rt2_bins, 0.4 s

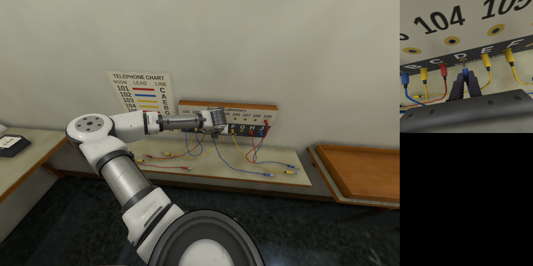R 749 -16 182, 53 0 -85, 0 -100 1, 13. Base. Camera 251 8 689, 70 7 -71, 10 -99 0

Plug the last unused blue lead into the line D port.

0 132 128 128 128 127 128 254 128 128 128
